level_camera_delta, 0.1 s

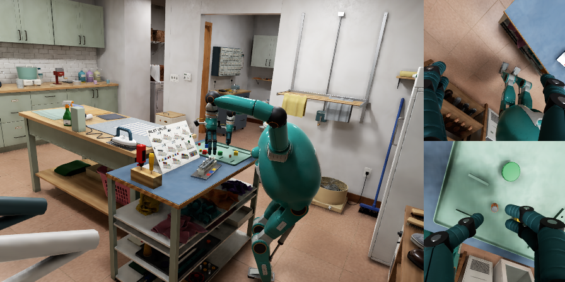R 172 654 2109, 0 100 0, 8 0 100, 29, tips 0 -24 145, 12 23 147, -12 23 146. L 19 441 1337, 0 100 1, -19 -1 98, 126, tips 0 75 145, 12 -74 147, -12 -74 147. Base. Camera 1597, 2 29 96, 100 -7 0

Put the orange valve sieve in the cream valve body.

R521523503500500500501t500500500i500500500m500500500 L500500500500500500500
